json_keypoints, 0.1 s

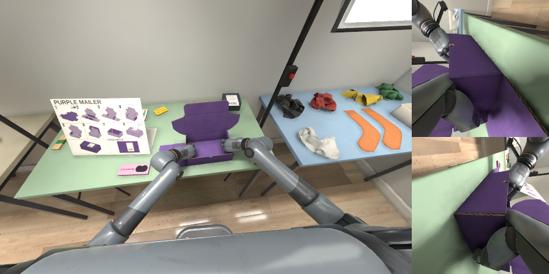R 552 -162 23, 68 0 -73, -1 100 -1, 6, tips 16 36 123, 24 57 124, 6 59 124, -14 59 121. L 538 67 23, 73 10 -67, -13 99 0, 0, tips 14 -36 123, 24 -52 124, 6 -54 124, -13 -55 121. Base. Head -4 52. Camera 121 -4 661, 62 -4 -79, -7 -100 0
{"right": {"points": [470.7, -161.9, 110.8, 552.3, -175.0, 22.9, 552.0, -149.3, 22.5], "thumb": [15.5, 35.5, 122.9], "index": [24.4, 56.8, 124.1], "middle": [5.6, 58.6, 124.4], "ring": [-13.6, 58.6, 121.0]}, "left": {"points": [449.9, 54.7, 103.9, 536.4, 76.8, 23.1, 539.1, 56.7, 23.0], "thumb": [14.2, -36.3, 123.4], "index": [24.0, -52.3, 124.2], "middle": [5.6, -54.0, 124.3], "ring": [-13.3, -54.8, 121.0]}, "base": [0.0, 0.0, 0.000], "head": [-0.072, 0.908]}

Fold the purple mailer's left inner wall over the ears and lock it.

{"right": {"points": [482.4, -168.0, 109.6, 556.2, -176.3, 14.8, 555.6, -156.3, 14.7], "thumb": [18.1, 43.4, 120.8], "index": [23.8, 50.9, 122.2], "middle": [5.6, 57.5, 124.0], "ring": [-13.6, 56.4, 119.9]}, "left": {"points": [447.7, 58.9, 96.4, 536.0, 79.9, 17.2, 538.5, 59.4, 17.2], "thumb": [14.6, -36.8, 123.1], "index": [23.9, -53.1, 123.8], "middle": [5.6, -54.8, 124.2], "ring": [-13.2, -55.5, 120.7]}}
